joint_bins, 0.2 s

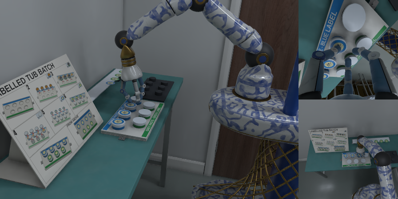R joints -6 47 7 81 -2 66 -164, 538 102 70, -24 2 -97, -97 6 24, 31, tips 0 -30 150, 17 10 147, -17 10 146. Torso joints 500. Base. Camera 307 1246 578, 14 -91 -40, -98 -18 6

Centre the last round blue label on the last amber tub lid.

134 117 132 146 119 103 130 0 128 145 120 111 119 118 144 119 118 127 128 128 128
